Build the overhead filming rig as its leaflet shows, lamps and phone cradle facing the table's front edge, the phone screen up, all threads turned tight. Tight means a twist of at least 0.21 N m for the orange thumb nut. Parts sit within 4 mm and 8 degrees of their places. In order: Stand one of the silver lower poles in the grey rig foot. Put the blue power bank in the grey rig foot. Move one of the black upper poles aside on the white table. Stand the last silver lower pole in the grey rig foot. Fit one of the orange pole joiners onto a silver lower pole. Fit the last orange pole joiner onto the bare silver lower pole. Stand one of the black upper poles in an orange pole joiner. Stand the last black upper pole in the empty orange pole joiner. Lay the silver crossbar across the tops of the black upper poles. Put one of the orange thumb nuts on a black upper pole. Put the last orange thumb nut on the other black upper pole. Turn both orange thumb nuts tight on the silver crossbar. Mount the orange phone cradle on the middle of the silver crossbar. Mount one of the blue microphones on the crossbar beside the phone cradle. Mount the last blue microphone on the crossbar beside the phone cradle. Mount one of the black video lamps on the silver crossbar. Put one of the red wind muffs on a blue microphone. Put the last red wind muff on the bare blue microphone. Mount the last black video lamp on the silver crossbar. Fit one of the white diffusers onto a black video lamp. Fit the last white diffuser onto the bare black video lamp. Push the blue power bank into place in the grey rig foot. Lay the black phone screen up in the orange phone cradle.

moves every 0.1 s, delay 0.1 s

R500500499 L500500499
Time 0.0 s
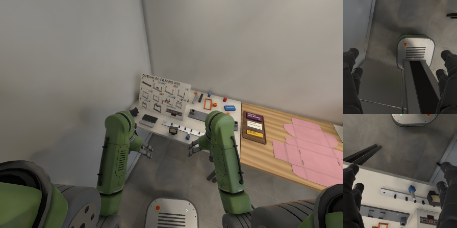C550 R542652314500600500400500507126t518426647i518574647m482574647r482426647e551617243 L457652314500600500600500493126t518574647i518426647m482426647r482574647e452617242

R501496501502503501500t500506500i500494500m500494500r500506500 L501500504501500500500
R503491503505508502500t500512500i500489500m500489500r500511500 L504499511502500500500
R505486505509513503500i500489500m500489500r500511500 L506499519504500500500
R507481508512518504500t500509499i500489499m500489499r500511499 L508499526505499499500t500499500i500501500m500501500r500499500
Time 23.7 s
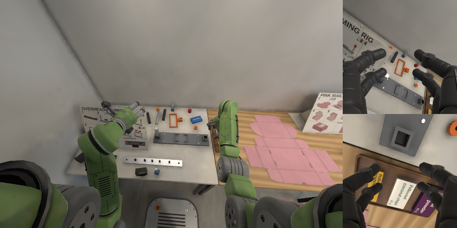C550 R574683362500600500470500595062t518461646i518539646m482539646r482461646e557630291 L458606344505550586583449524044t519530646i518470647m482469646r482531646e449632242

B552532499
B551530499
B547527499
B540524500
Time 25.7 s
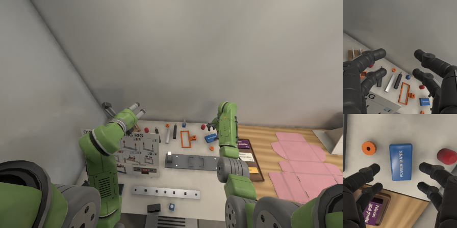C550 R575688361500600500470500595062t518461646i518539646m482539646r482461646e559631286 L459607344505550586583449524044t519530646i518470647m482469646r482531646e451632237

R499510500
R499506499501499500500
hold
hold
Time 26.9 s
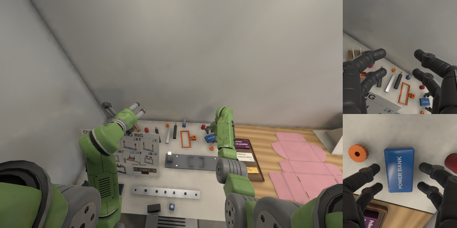C550 R575699361500600500470500595062t518461646i518539646m482539646r482461646e560633286 L459607343505550586583449524044t519530646i518470647m482469646r482531646e451632237

hold
hold
Rt500503500i500497500m500497500r500503500
R499499499t500508500i500492500m500492500r500508500
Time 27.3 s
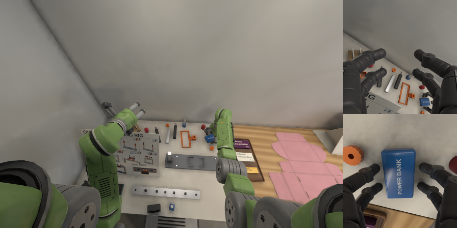C550 R575701361500600500470500595061t518461646i518539646m482539646r482461646e560633286 L459607343505550586583449524044t519530646i518470647m482469646r482531646e451632237

Rt500505500i500496500m500496500r500504500
Rt500507499i500489499m500489499r500511499
Rt500501500i500499500m500499500r500502500
Rt500499500i500496500m500496500r500504500
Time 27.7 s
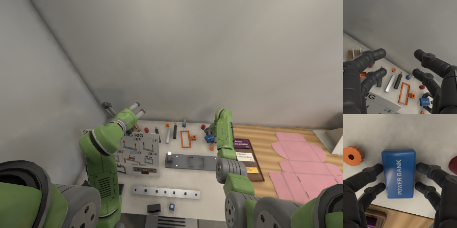C550 R575701361500600500470500595048t518468646i518532646m482532646r482468646e559633286 L459607343505550586583449524044t519530646i518470647m482469646r482531646e451632237

R500499499t500507499i500490498m500489498r500511498
Rt500518496i500474493m500474493r500526493
Rt500528491i500463485m500463485r500538485
Rm500463485
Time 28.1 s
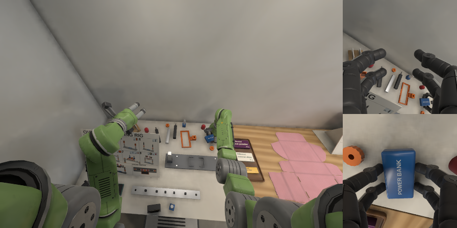C550 R575701361500600500470500595044t518469646i518530646m482530646r482470646e559633286 L459607343505550586583449524044t519530646i518470647m482469646r482531646e451632237

R500498499
R500492499t500525491
R500485499
R500481499
R499482499
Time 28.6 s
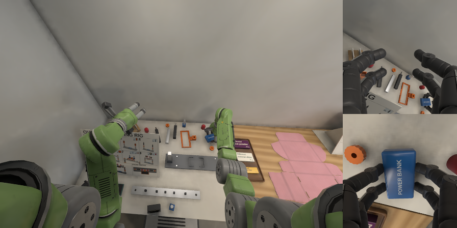C550 R575697361500600500470500595043t518470646i518529646m482530646r482470646e559633285 L459607343505550586583449524044t519530646i518470647m482469646r482531646e451632236

R499488499
hold
hold
hold
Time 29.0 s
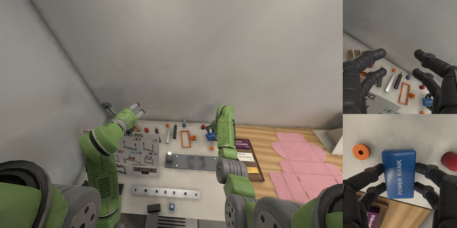C550 R575693361500600500470500595043t518470646i518530646m482530646r482470646e559632285 L459607343505550586583449524044t519530646i518470647m482469646r482531646e451632237

R493495491500502500500
R486491481500505500500
R479488472500507500500
R474487466500508500500
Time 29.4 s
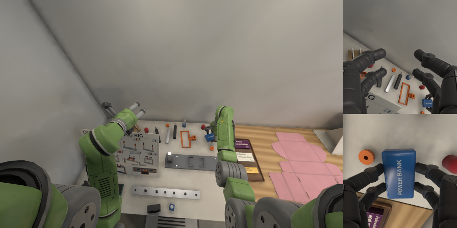C550 R572692357500600500473500596043t518470646i518530646m482530646r482470646e558634281 L459607343505550586583449524044t519530646i518470647m482469646r482531646e451632236

R471489463500509500500
R470493463499510500500
R470497463499510500500
R471500463499509501500
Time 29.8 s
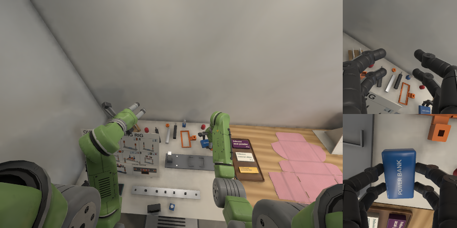C550 R558687341500600501488499599043t518470646i518530646m482530646r482470646e552638263 L459607344505550586583449524044t519530646i518470647m482469646r482531646e451632237

R471503463499509501500
R471506463499509501500
R475507468500508500500
R480507474500506500500
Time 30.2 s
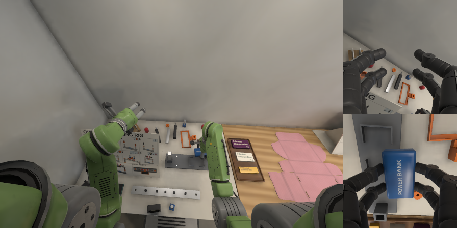C550 R546689326500600500501500600043t518470646i518530646m482530646r482470646e551641249 L459607344505550586583449524044t519530646i518470647m482469646r482531646e451632237

R486506482500504501500
R492504489499503501500
R497501495
R499500498
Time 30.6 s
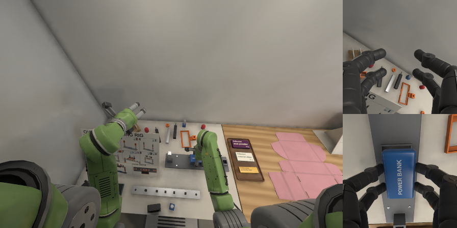C550 R541691319500600500507500600043t518470646i518530646m482530646r482470646e551642244 L459607344505550586583449524044t519530646i518470647m482469646r482531646e451632237

hold
hold
R501503498
R501508497501500501500
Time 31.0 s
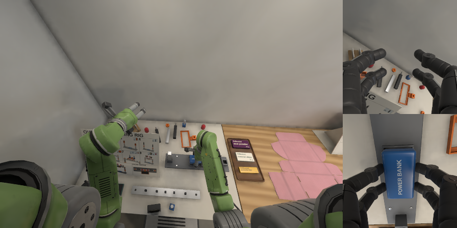C550 R541692319500600500507500600043t518470646i518530646m482530646r482470646e551642244 L459607344505550586583449524044t519530646i518470647m482469646r482531646e451632237

R500509498
R500507499501500500500
R500506499
R500505499
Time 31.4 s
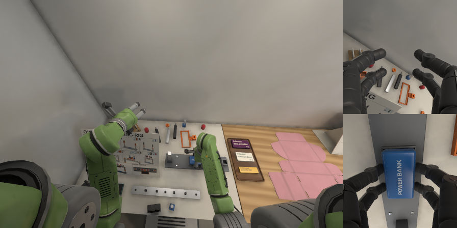C550 R541696319499600501507499600043t518470646i518530646m482530646r482470646e551644242 L459607344505550586583449524044t519530646i518470647m482469646r482531646e451632237

R500503499
hold
R500502499
hold
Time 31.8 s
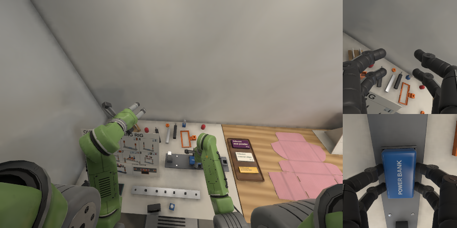C550 R541696319498600501507499600043t518470646i518530646m482530646r482470646e551644243 L459607344505550586583449524044t519530646i518470647m482469646r482531646e451632237

hold
R500504499501500498500
R500506499501499497500
R500507499
R500508499500500498500t500519495i500472491m500471490r500528490
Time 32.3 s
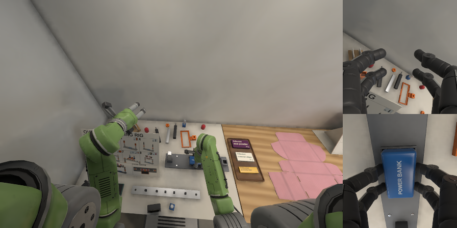C550 R541697319499600502506498600043t518470645i518530645m482530646r482470646e551644243 L459607344505550586583449524044t519530646i518470647m482469646r482531646e451632237

R500508498t500506499i500490499m500490498r500510498
Rt500499500i500500501m500501500r500499500
Rt500499500i500501500
Rt500498500i500501500m500501500r500498501
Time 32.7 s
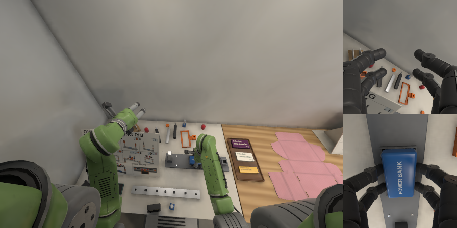C550 R541697319500600502507498600046t518469645i518532646m482532647r482470645e551644243 L459607344505550586582449524044t519530646i518470647m482469646r482531646e451632237

Rt500498500i500501499m500501499r500497501
Rt500494501i500505500m500506500r500491502
Ri500506501m500506500r500489502
Ri500506501r500487503
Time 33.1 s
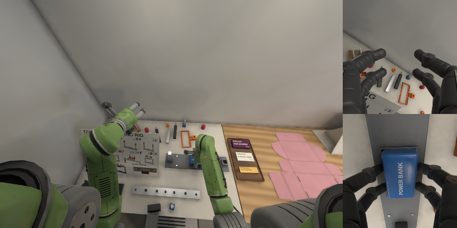C550 R541697319501600502507498600054t518465646i518535646m482535646r482470644e551644243 L459607344506550586582449524044t519530646i518470647m482469646r482531646e452632237

Ri500503501m500502500r500486503
R500499500t500499500r500497500
R500492500r500502499
R499484501500499500500t500503500i500497500m500497500r500502499
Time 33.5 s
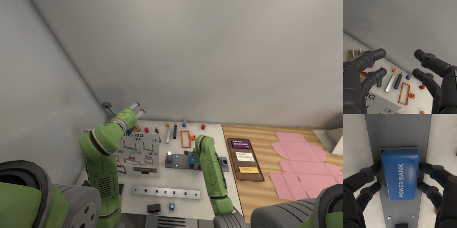C550 R541698318501600502507498600061t518462646i518539647m482539647r482458647e551644242 L459607344505550586583449524044t519530646i518470647m482469646r482531646e451632237

R495480506501494500500t500508500i500491500m500492500r500507500
R490478513501488499500t500512500i500488500m500488500r500511500
R483482522502479498500i500489500m500489500r500512500
R478486530503472498500t500504500i500494500m500495500r500511500
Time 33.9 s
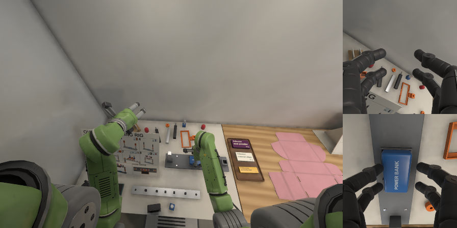C550 R538690323502600503494497600043t518471646i518531647m482531647r482466647e550642248 L459607344505550586583449524044t519530646i518470647m482469646r482531646e451632237

R476489534503469498500t500502500i500496500m500497500r500505500
R475491535503468497500i500498499m500498500r500501500
R475495534504467497500t500505499i500492498m500492498r500505499
R475498534504467497500t500500501i500499500m500499500r500502500
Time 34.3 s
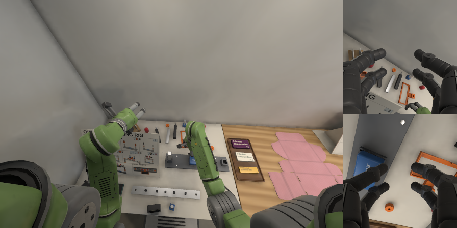C550 R528686338503600509449494586035t518474646i518525647m482526647r482473646e546639261 L459607344505550586583449524044t519530646i518470647m482469646r482531646e451632237

R476501534504468496500t500499500i500501500
R476504534504468496500t500498501
R476509533503468496500r500499500e487490525
R476511533503468495500
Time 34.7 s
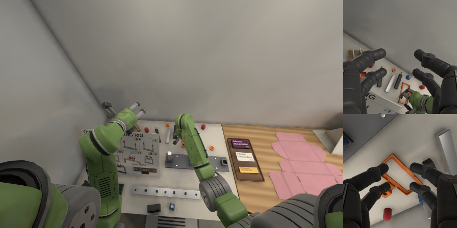C550 R517687353504599515414496551034t518474647i518525646m482525647r482475646e540636274 L459607344505550586583449524044t519530646i518470647m482469646r482531646e451632237

R480510529504472496500
R484508523504478497500
R489506515503485498500
R494503508502491499500
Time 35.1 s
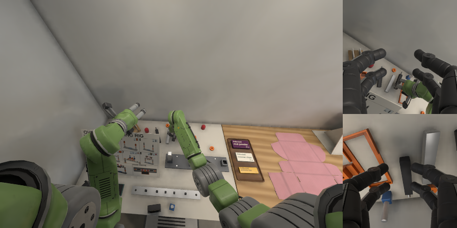C550 R509692365503598520401500515035t518475647i518525646m482525647r482474646e535633281 L459608343505550586582449524044t519530646i518470647m482469646r482531646e452632236

R498502503501496500500
hold
hold
R501499499500500500500
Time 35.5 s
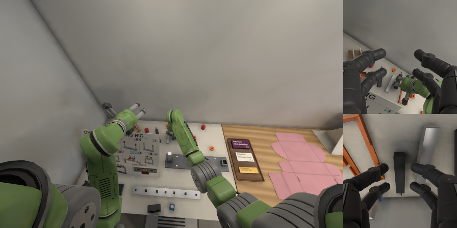C550 R507693367503598521400501510035t518475647i518525646m482525647r482474646e535633282 L459608343506550586582449524044t519530646i518470647m482469646r482531646e452632236

R500499499
R500500499
R501505502
R501510505501500501500
R501513504
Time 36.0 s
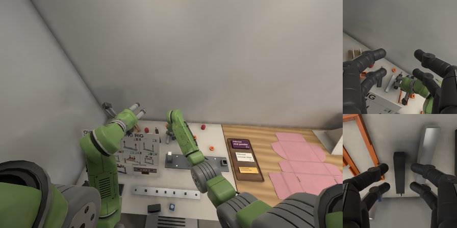C550 R507694368503598521400501509035t518475647i518525646m482525647r482474646e535633283 L459608344506550586582449524044t519530646i518470647m482469646r482531646e452632236

R501513501
R501513499
R501513498
R500508499
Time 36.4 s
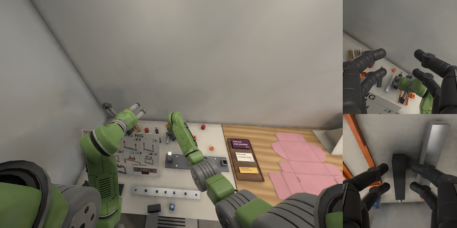C550 R508700368502598521400500509034t518475647i518525646m482525647r482474646e535634283 L459608343506550586582449524044t519530646i518470647m482469646r482531646e452632236

Ri500501501
Rt500506500i500496501m500495500r500505500
Rt500512500i500491501m500489500r500511500
Ri500489500m500488500r500511500
